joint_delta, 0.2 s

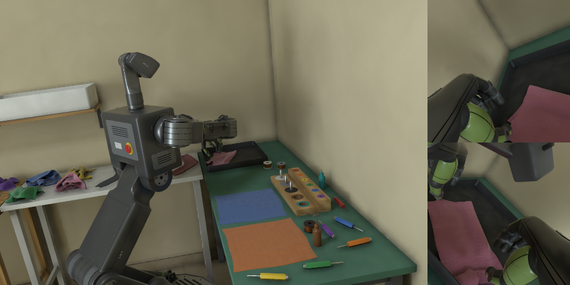R joints 77 -8 -96 85 -150 103 -70, 487 111 81, 23 -5 -97, 92 -32 23, 32, tips 15 23 124, 21 70 125, 4 70 125, -12 70 122, -28 73 109. L joints 78 52 -94 92 -141 33 -118, 623 230 74, 27 -14 -95, -95 13 -29, 34, tips 15 -22 124, 21 -72 125, 4 -71 125, -13 -72 121, -27 -74 109. Torso joints 350. Base. Camera -694 -1220 663, 64 71 -29, 71 -69 -12

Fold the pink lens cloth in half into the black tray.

R536519505533543499499501t500500500i500500500m500500500r500500500l500500500 L550503471517549522476499t500500500m500499500r500500500l500500500 B500500500
